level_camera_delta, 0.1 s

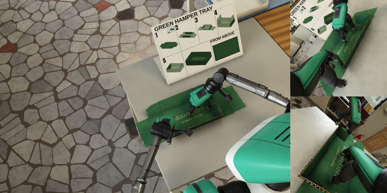R 87 1310 779, -1 100 1, -93 0 -36, 55, tips 15 -1 125, 15 94 126, 6 44 72, -10 40 64, -21 39 57. L -45 1283 660, -1 100 -5, -16 -5 -99, 49, tips 15 -3 124, 14 -91 125, 6 -44 75, -10 -41 66, -21 -39 59. Base. Camera 1327, -10 83 55, 99 12 0

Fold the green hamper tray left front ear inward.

R501512501500501497480t500516501i500485501m500500497r500500497l501501498 L538505516500494500501t500500500i500499500m500500500r500500500l499500500 B500500500
